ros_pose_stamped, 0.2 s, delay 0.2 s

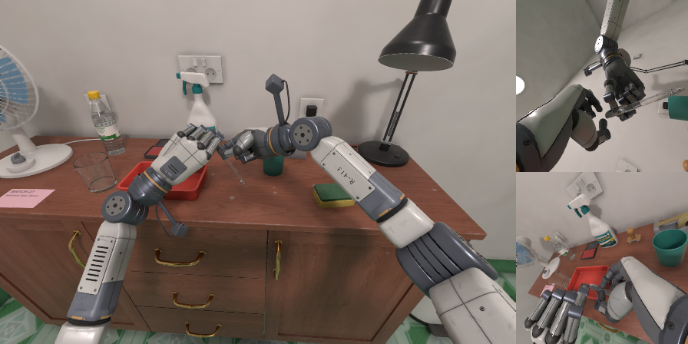R 571 123 150, -16 90 -40, 97 7 -23, 0, tips 17 34 107, 19 50 107, 6 45 65, -10 42 57, -22 41 52. L 574 132 187, 96 -28 10, 27 71 -64, 6, tips 17 -32 106, 18 -63 108, 7 -43 74, -10 -40 66, -22 -39 59. Camera 128 5 405, 82 5 -57, 6 -100 0
right_pose: {position: {x: 0.5712, y: 0.1232, z: 0.1501}, orientation: {x: -0.612, y: -0.569, z: -0.296, w: 0.462}}
right_gripper: {position: 0.0000}
right_thumb: {thumb_x: 0.0166, thumb_y: 0.0340, thumb_z: 0.1071}
right_index: {index_x: 0.0194, index_y: 0.0502, index_z: 0.1068}
right_middle: {middle_x: 0.0062, middle_y: 0.0449, middle_z: 0.0647}
right_ring: {ring_x: -0.0104, ring_y: 0.0423, ring_z: 0.0573}
right_little: {little_x: -0.0218, little_y: 0.0411, little_z: 0.0519}
left_pose: {position: {x: 0.5736, y: 0.1317, z: 0.1867}, orientation: {x: -0.140, y: 0.656, z: -0.351, w: 0.653}}
left_gripper: {position: 0.0059}
left_thumb: {thumb_x: 0.0172, thumb_y: -0.0320, thumb_z: 0.1060}
left_index: {index_x: 0.0178, index_y: -0.0625, index_z: 0.1077}
left_middle: {middle_x: 0.0066, middle_y: -0.0434, middle_z: 0.0736}
left_ring: {ring_x: -0.0102, ring_y: -0.0404, ring_z: 0.0656}
left_little: {little_x: -0.0216, little_y: -0.0394, little_z: 0.0595}

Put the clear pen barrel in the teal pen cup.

right_pose: {position: {x: 0.5714, y: 0.1233, z: 0.1502}, orientation: {x: -0.612, y: -0.569, z: -0.296, w: 0.462}}
right_thumb: {thumb_x: 0.0186, thumb_y: 0.0380, thumb_z: 0.1051}
right_index: {index_x: 0.0201, index_y: 0.0462, index_z: 0.1043}
right_middle: {middle_x: 0.0061, middle_y: 0.0450, middle_z: 0.0649}
right_ring: {ring_x: -0.0106, ring_y: 0.0425, ring_z: 0.0570}
right_little: {little_x: -0.0214, little_y: 0.0406, little_z: 0.0522}
left_pose: {position: {x: 0.5730, y: 0.1334, z: 0.1881}, orientation: {x: -0.142, y: 0.657, z: -0.349, w: 0.653}}
left_thumb: {thumb_x: 0.0175, thumb_y: -0.0315, thumb_z: 0.1065}
left_index: {index_x: 0.0181, index_y: -0.0629, index_z: 0.1077}
left_middle: {middle_x: 0.0066, middle_y: -0.0435, middle_z: 0.0738}
left_ring: {ring_x: -0.0103, ring_y: -0.0401, ring_z: 0.0654}
left_little: {little_x: -0.0209, little_y: -0.0396, little_z: 0.0590}
